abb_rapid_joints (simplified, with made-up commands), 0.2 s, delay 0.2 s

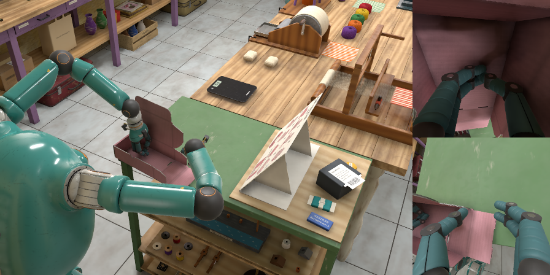R joints 63 87 -54 118 -107 43 -40, 526 -257 926, 53 34 -78, 18 -94 -28, 47, tips 0 -33 145, 12 31 147, -12 31 147. L joints 124 31 -116 92 -74 45 77, 494 -15 866, 13 -11 -99, 99 0 14, 0, tips 0 1 141, 12 1 142, -12 0 144. Torso joints 453. Base. Camera -493 -967 2057, 65 42 -63, 56 -83 2
T_ROB_R: MoveAbsJ [63.1,86.6,-54.3,118.2,-107.0,43.5,-40.3], v10, fine, tool0;
T_ROB_R: g_MoveTo 46.9;
T_ROB_R: Set_thumb [0.0,-32.9,145.2];
T_ROB_R: Set_index [11.5,31.2,146.5];
T_ROB_R: Set_middle [-11.5,31.0,146.5];
T_ROB_L: MoveAbsJ [123.7,31.2,-116.4,92.1,-73.6,44.8,76.6], v10, fine, tool0;
T_ROB_L: g_MoveTo 0.0;
T_ROB_L: Set_thumb [0.0,0.7,141.3];
T_ROB_L: Set_index [11.5,0.6,142.4];
T_ROB_L: Set_middle [-11.5,-0.2,143.9];
Set_torso [452.9];
Set_base [0.0,0.0,0.0];

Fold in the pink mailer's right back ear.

T_ROB_R: MoveAbsJ [63.7,82.8,-55.0,114.4,-108.7,44.0,-40.7], v80, fine, tool0;
T_ROB_R: g_MoveTo 47.0;
T_ROB_R: Set_thumb [0.0,-33.6,145.4];
T_ROB_R: Set_index [11.5,30.9,146.5];
T_ROB_R: Set_middle [-11.5,30.9,146.9];
T_ROB_L: MoveAbsJ [122.7,30.9,-116.7,92.0,-73.6,44.4,76.4], v60, fine, tool0;
T_ROB_L: Set_thumb [0.0,-21.1,126.8];
T_ROB_L: Set_index [11.5,16.9,134.1];
T_ROB_L: Set_middle [-11.5,16.3,133.7];
Set_torso [451.8];
Set_base [-0.2,0.0,0.0];
